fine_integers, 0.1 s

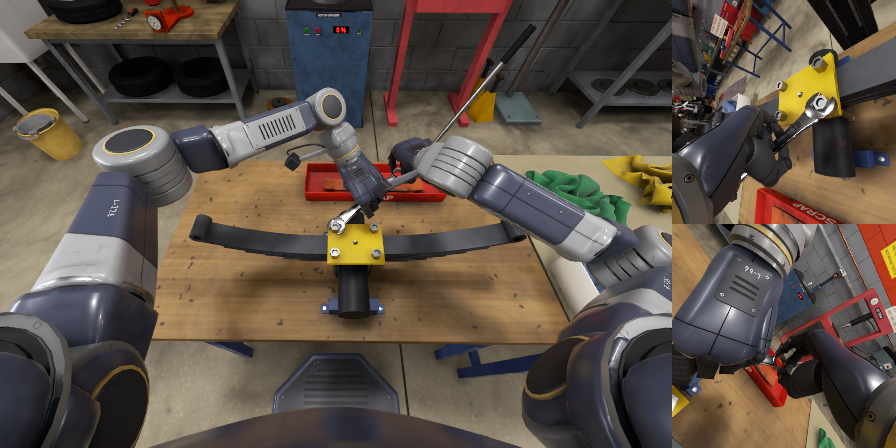R 524 -156 218, 26 -18 -95, 93 29 20, 6, tips 15 46 119, 29 79 128, 5 54 122, -10 43 56, -22 42 51. L 478 -67 162, 17 -23 -96, 86 51 3, 0, tips 17 -40 106, 20 -51 108, 7 -44 68, -10 -42 60, -21 -40 55. Base. Head 0 56. Camera 109 2 645, 55 0 -83, 0 -100 0
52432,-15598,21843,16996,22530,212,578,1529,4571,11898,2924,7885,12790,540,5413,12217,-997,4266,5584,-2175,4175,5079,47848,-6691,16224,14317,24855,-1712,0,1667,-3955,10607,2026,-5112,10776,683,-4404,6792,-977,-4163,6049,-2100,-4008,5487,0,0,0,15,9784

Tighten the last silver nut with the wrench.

52086,-16017,21786,17021,22521,76,30,1658,4801,11860,2240,5025,12163,548,5230,12119,-1013,4248,5590,-2138,4175,5083,47715,-6867,16331,14309,24859,-1686,0,1744,-4114,10525,1960,-4949,10723,681,-4405,6819,-986,-4156,5972,-2059,-4013,5503,0,0,0,11,9782
